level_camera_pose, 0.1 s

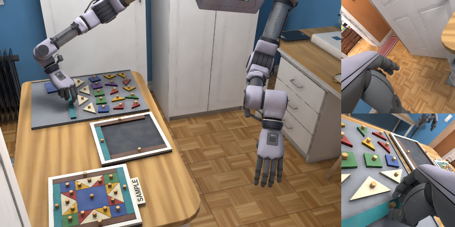R -437 848 1359, 0 100 0, 84 0 -54, 21, tips 15 29 124, 22 65 126, 5 65 126, -11 40 66, -27 38 59. L 298 790 852, 0 100 0, 21 0 98, 96, tips 15 12 123, 26 -105 124, 5 -106 125, -16 -106 122, -40 -102 103. Base. Camera 894, 1 56 83, 100 -1 0
R391712590500600500584500446021t500500500i500500500m500500500r500500500l500500500 L575698463500600500521500598096t500500500i500500500m500500500r500500500l500500500 B500500500

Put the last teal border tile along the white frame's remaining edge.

R391715589500600500584500446010t500505500i499493500m500494500
